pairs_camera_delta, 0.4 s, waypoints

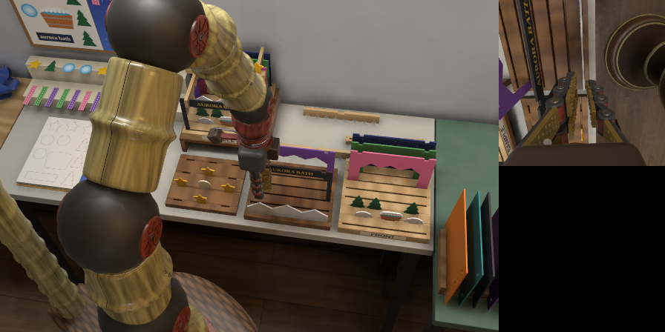R 22 48 1271, 7 59 81, -19 80 -57, 13. Base. Camera 1172, -6 -59 -81

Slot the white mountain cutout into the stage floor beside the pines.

position x=-1 y=+31 z=+41 rotation rx=+0.3 ry=-0.4 rz=+0.3 | base forward=+0 left=+0 turn_left=+0.0
